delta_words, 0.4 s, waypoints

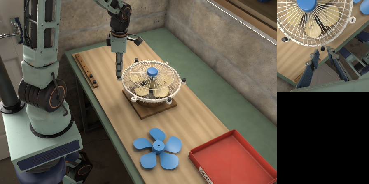R -48 718 868, -1 100 1, -4 1 -100, 30. Base. Camera 913, 4 70 71, 100 -5 0

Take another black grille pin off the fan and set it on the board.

R left 1 down 27 away 2 tipaway 0 B500500500
